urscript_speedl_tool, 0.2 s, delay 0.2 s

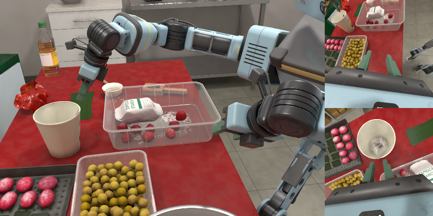R -259 441 862, -43 90 4, 8 0 100, 24. L 133 390 567, -34 66 67, 92 36 11, 42. Camera 656, -1 50 87, 100 2 0

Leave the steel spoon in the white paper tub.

speedl(in_tool([-0.066, -0.003, -0.073, -0.02, -0.02, 0.03]), a=5) # right
rq_move(200) # right
speedl(in_tool([0.000, 0.000, 0.000, 0.00, 0.00, 0.00]), a=5) # left
rq_move(157) # left
